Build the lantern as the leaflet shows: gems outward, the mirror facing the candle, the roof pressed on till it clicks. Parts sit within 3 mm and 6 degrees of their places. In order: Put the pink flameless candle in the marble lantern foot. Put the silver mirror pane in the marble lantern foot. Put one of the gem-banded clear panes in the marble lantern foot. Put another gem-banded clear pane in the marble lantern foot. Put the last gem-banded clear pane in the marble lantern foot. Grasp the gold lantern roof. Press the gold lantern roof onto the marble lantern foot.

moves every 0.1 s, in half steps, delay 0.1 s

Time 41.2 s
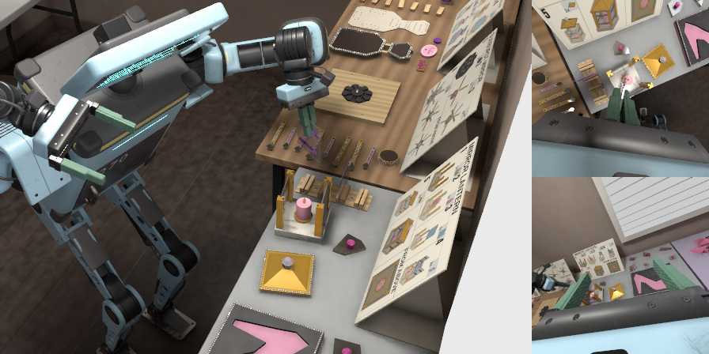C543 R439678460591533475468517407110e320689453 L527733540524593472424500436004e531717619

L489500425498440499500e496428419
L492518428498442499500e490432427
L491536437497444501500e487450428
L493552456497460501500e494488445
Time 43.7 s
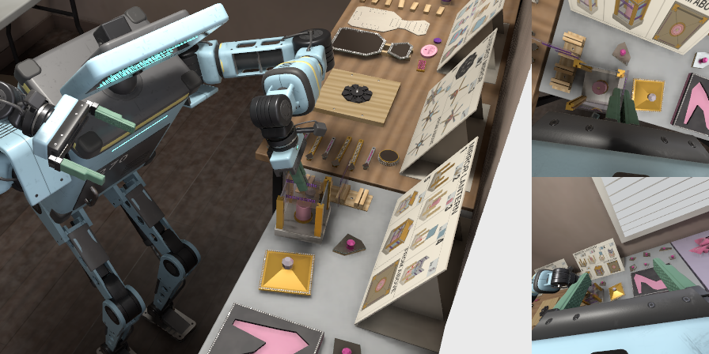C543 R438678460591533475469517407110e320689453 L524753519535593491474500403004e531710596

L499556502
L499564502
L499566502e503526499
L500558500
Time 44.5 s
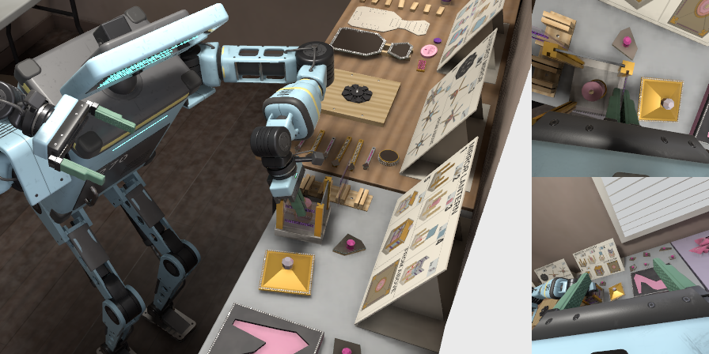C543 R438678460591533475469517407110e320689453 L524775519535593491474500403004e532720596

hold
hold
L500500500500500500500
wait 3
L500500500500500500522
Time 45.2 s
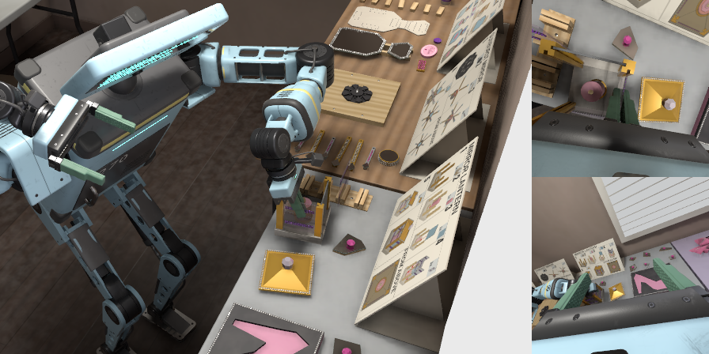C543 R438678460591533475469517407110e320689453 L524775519536593490474500403004e532721597

hold
hold
hold
hold
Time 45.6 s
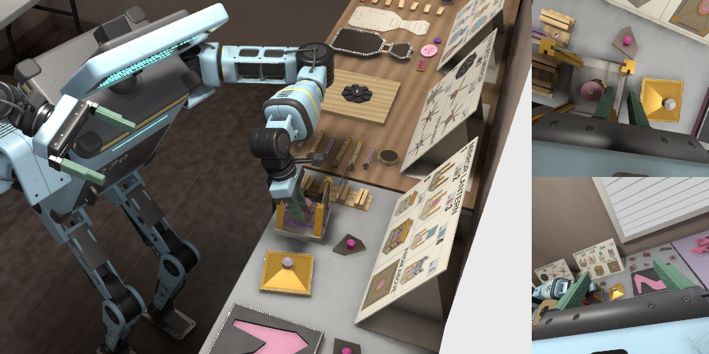C543 R438678460591533475469517407110e320689453 L524775519536593490474500403026e532721597

hold
L500494500
L500480500
L500458500502500501500
L500430500
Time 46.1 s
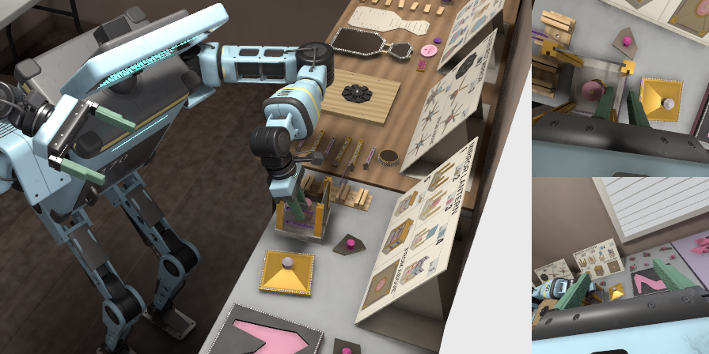C543 R439678460591533475469517407110e320689453 L524772519536593490474500403026e532719597

L502408501500496500500
L505396507499488502500e490446497
L512400515501474503500e490446502
L521414529501458503500e487438509
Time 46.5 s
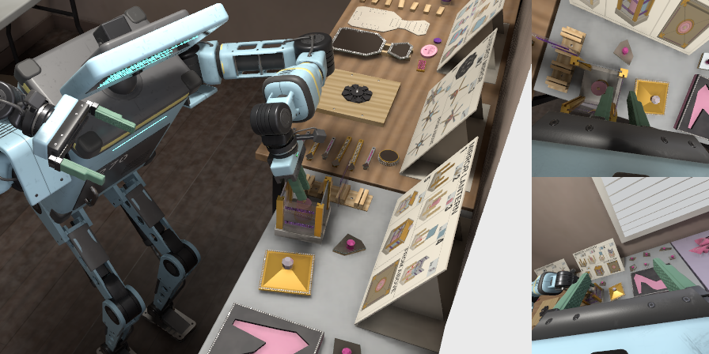C543 R438678460591533475469517407110e320689453 L524755520535593492478500402026e531711597

L534436544501446503500e484436519
L545456557501440503500e487450534
L551478564500440504500e493476539
L551498567498442504500e501498543
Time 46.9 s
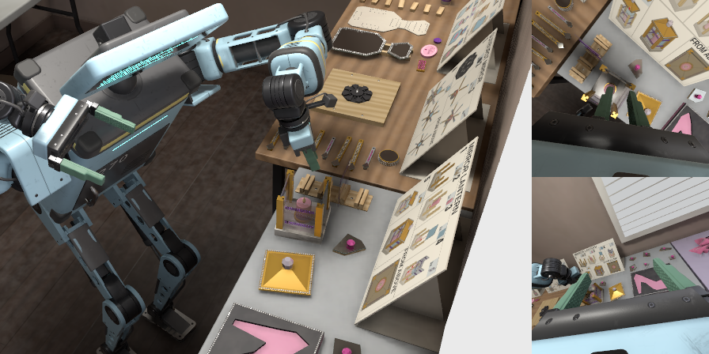C543 R438678460591533475469517407110e320689453 L532740530533594507520500402026e528698603

L551512567498442504500
L550526566498440504500
L549536563499440502500
L546544559499442502500
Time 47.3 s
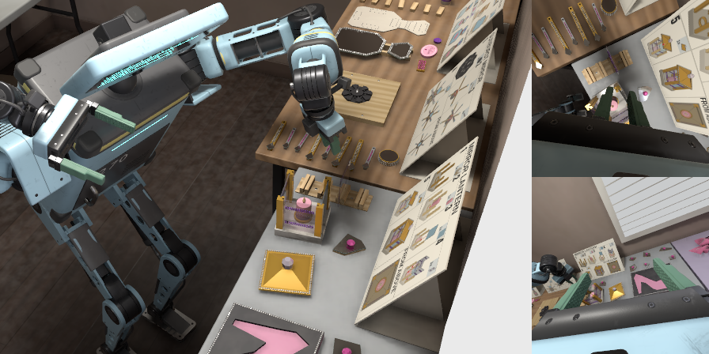C543 R438678460591533475469517407110e320689453 L542742543526595517556500417026e529701610

L540552554498442504500
L535562547496444503500
L528568537497450501500e503524521
L519566525500466500500e503522513
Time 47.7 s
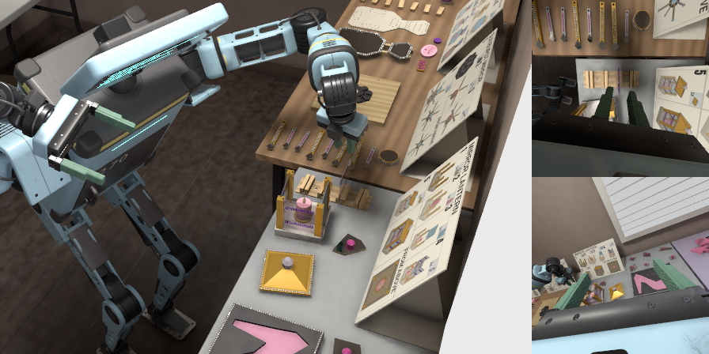C543 R438678460591533475469517407110e320689453 L551754555514596524586500448026e530708617

L509556513500482500500
L503542504
L500526500
hold
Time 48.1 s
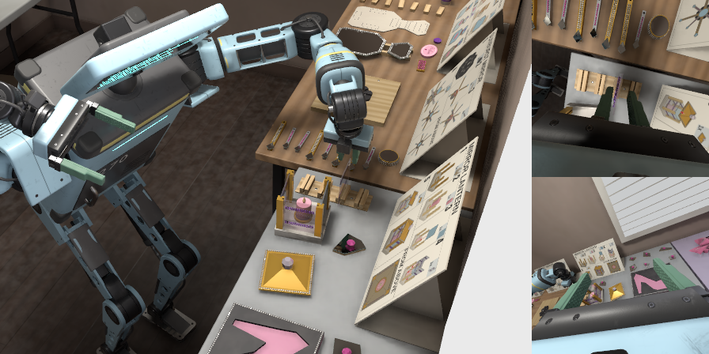C543 R439678460591533475469517407110e320689453 L554766558510596526593500464026e531712619

L500502500
hold
hold
L500508500
L498520499
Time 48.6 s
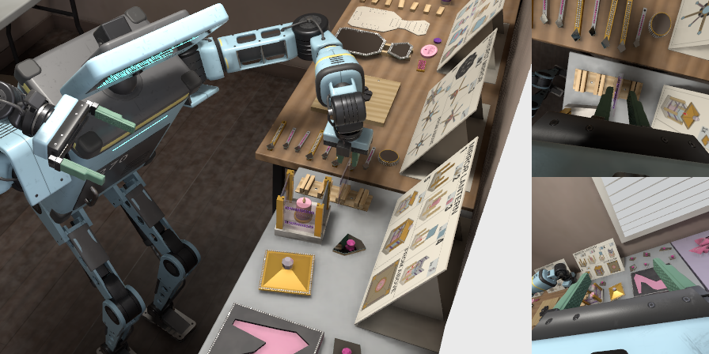C543 R438678460591533475469517407110e320689453 L554767558510596526593500463026e531713619

L496536498
L496546498497500501500
L496546498
L498538499500500500500
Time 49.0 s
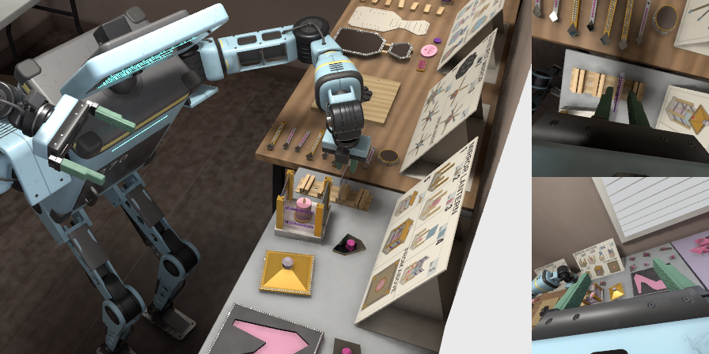C543 R438678460591533475469517407110e320689453 L553774558510596525593500463026e531716619

L500526500
L500516500
L500508500
hold
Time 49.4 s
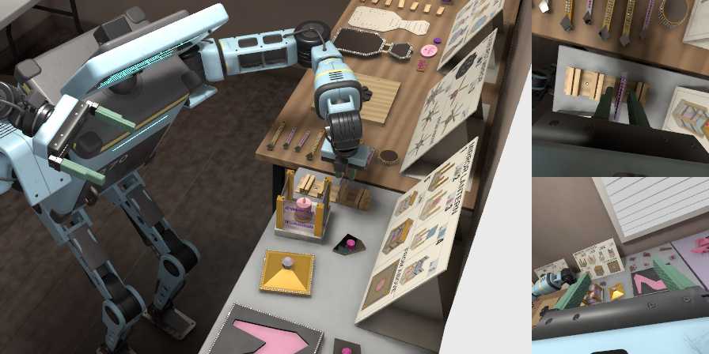C543 R438678460591533475469517407110e320689453 L553780558510596525593500463026e531718619

hold
L500500500500500500474
hold
hold
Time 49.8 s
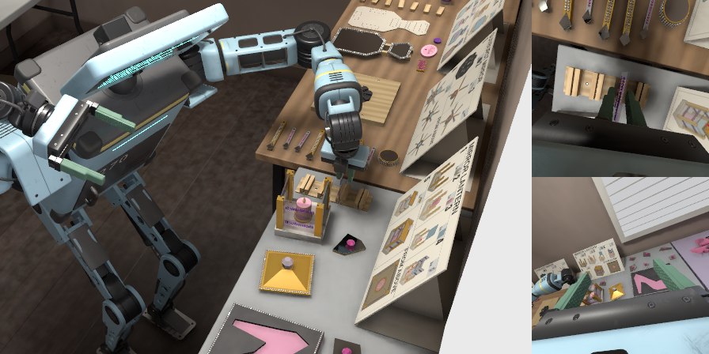C543 R438678460591533475469517407110e320689453 L553781558510596525593500463005e531719619

hold
hold
hold
L500482500
L501460498
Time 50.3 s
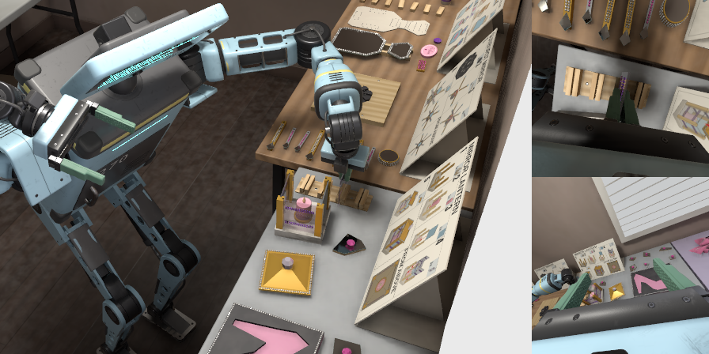C543 R438678460591533475469517407110e320689453 L553781558510596526593500463004e531719619

L501432498500506500500e495468506
L501412498500516500500e493458505
L497404496500534500500
L494410495500550500500
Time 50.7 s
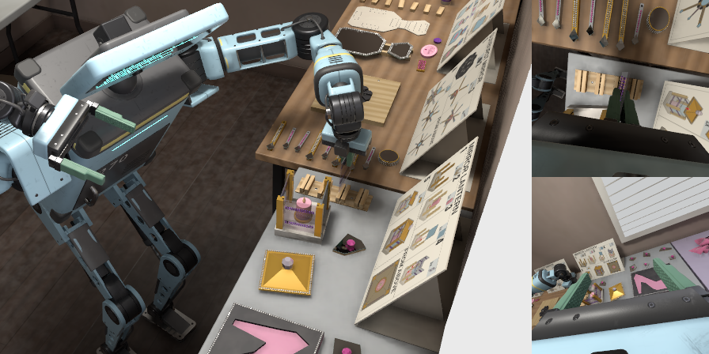C543 R439678460591533475469517407110e320689453 L553765557512596524590500456004e531713619

L490416493502558501500
L487420491503560499500
L480424486501560498500
L473428482500560500500
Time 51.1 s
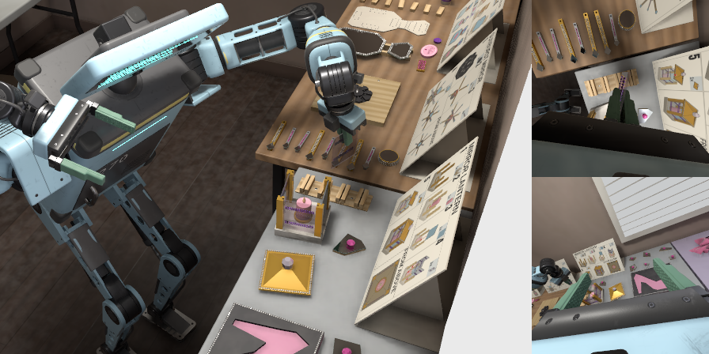C543 R439678460591533475469517407110e320689453 L550747556521596517563500422004e529706621

L466434478502560501500e491470500
L459442475502558501500e492472498
L449458472500558500500e495482497
L442480468500560500500e497490496
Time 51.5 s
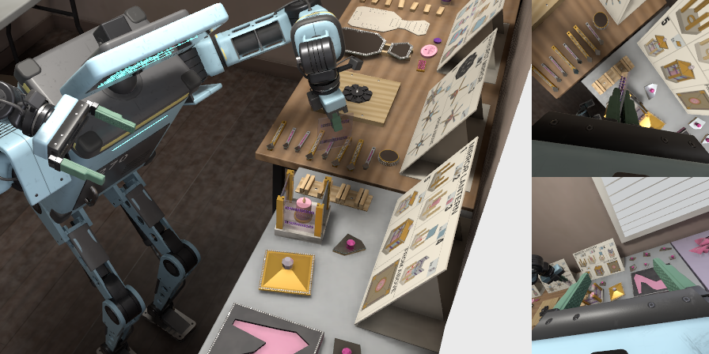C543 R438678460591533475469517407110e320689453 L542733551527596507523501403004e527700621

L444508469500558500500e501502498
L451534473500554500500e504512502
L467554481500540500500
L482560491499526502500
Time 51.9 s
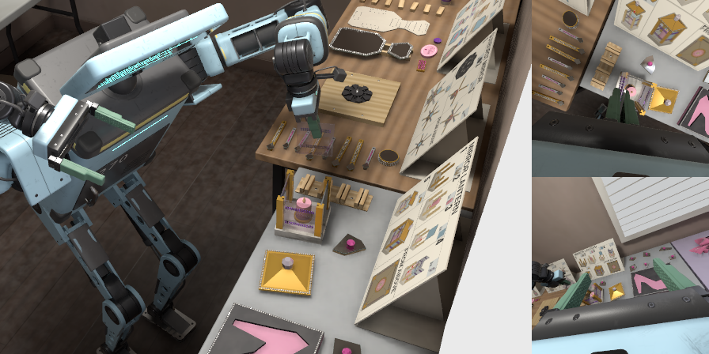C543 R438678460591533475469517407110e320689453 L531738544528596495479501402004e528702621

L493550496
L498532499
L498516499500500500500
hold
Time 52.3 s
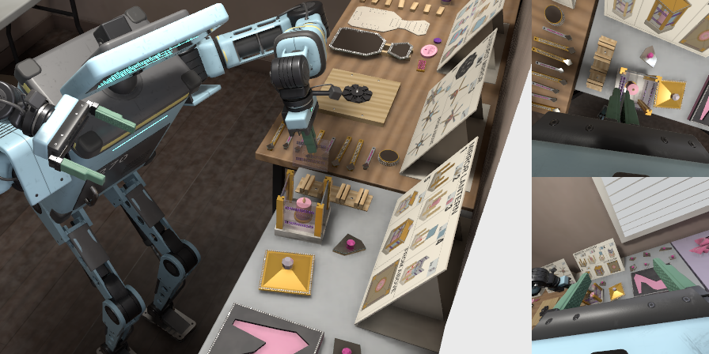C543 R439678460591533475469517407110e320689453 L530746544527596493474501403004e528705622

L500500500
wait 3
L501510498502500501500
L503522499504500502500
L503522499
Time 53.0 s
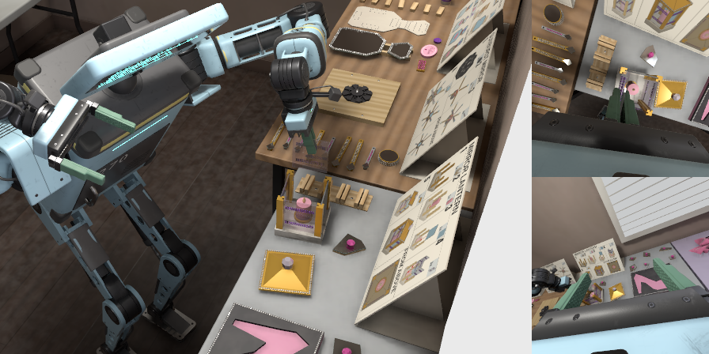C543 R438678461591533475469517407110e320689453 L530747544526596494474501403004e529706622

L501516498
L500516500
L500516500
hold
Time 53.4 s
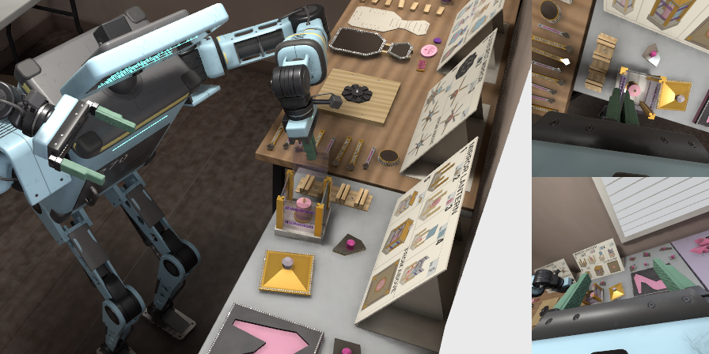C543 R438678460591533475469517407110e320689453 L530751543526596495474502403004e529708622

hold
L499500502
hold
L500502500
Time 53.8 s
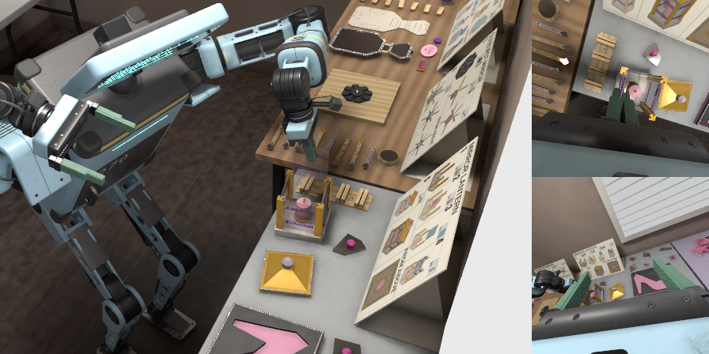C543 R438678460591533475469517407110e320689453 L530752543526596495474502403004e529708622

L500510500
L500522500
L499542502
L499558502e503516504
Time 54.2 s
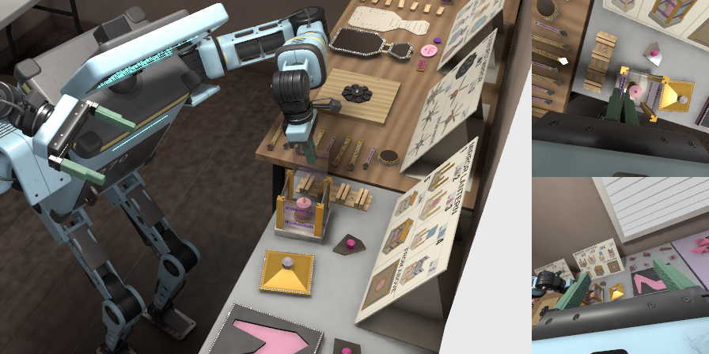C543 R438678460591533475469517407110e320689453 L530756543526596495474502403004e530710622

L499566502
L502564501
L499556502
L499544502
